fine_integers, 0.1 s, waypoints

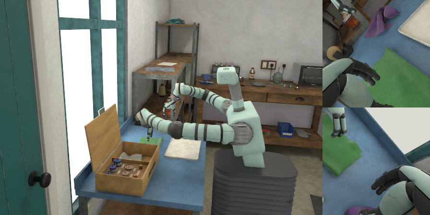R 529 -261 153, -21 0 -98, 98 0 -21, 39, tips 13 14 104, 18 65 105, 4 65 106. L 631 -57 59, -1 0 -100, -1 100 0, 49, tips 13 -9 105, 18 -70 105, 3 -70 105. Base. Camera 290 1589 758, 16 -95 -28, -98 -17 3
52915,-26143,15284,-21102,-21127,2271,3872,1299,1369,10442,1814,6474,10508,384,6528,10557,63130,-5660,5905,111,-31361,-10,4895,1273,-855,10458,1803,-7002,10513,333,-7018,10526,0,0,0

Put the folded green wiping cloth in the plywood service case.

52920,-26094,15271,-21179,-21207,2144,3806,1315,1345,10442,1811,6491,10508,385,6538,10554,63257,-5761,3926,146,-31358,-16,4953,1284,-826,10457,1795,-6933,10513,336,-7002,10531,-16,-90,-7
